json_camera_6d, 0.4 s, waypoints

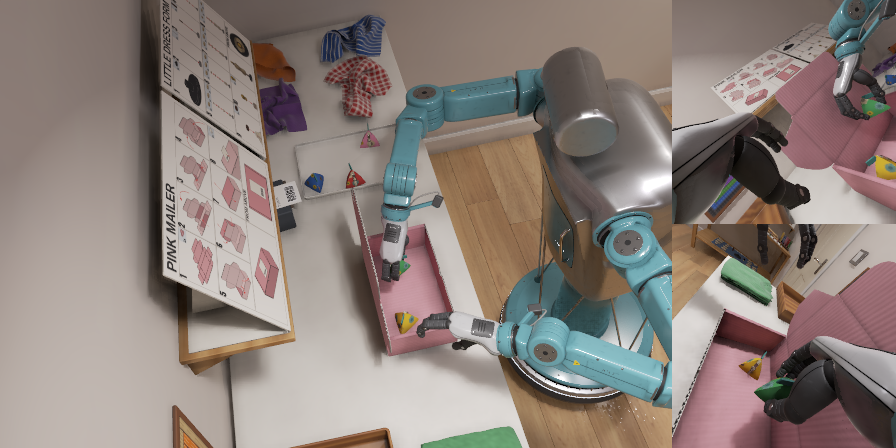R 142 101 1529, 13 58 81, -34 79 -51, 34, tips 15 21 124, 21 69 126, 5 70 125. L 211 227 1322, -44 39 81, 85 46 25, 66, tips 15 -7 125, 21 -87 126, 4 -87 125. Base. Camera 2213, -12 -58 -80
{"right": {"position": [0.142, 0.101, 1.529], "rotation": [0.930, 0.213, -0.300, -0.345, 0.790, -0.507], "gripper": 0.034, "thumb": [0.015, 0.021, 0.124], "index": [0.021, 0.069, 0.126], "middle": [0.005, 0.070, 0.125]}, "left": {"position": [0.211, 0.227, 1.322], "rotation": [0.276, -0.798, 0.537, 0.853, 0.460, 0.247], "gripper": 0.066, "thumb": [0.015, -0.007, 0.125], "index": [0.021, -0.087, 0.126], "middle": [0.004, -0.087, 0.125]}, "base": [0.000, 0.000, 0.000]}

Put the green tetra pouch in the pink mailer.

{"right": {"position": [0.147, 0.160, 1.585], "rotation": [0.933, 0.210, -0.294, -0.340, 0.785, -0.518], "gripper": 0.020, "thumb": [0.015, 0.027, 0.123], "index": [0.021, 0.065, 0.125], "middle": [0.005, 0.065, 0.124]}, "left": {"position": [0.212, 0.226, 1.320], "rotation": [0.276, -0.798, 0.536, 0.852, 0.462, 0.248], "gripper": 0.066, "thumb": [0.016, -0.007, 0.125], "index": [0.021, -0.087, 0.125], "middle": [0.004, -0.087, 0.125]}, "base": [0.000, 0.000, 0.000]}
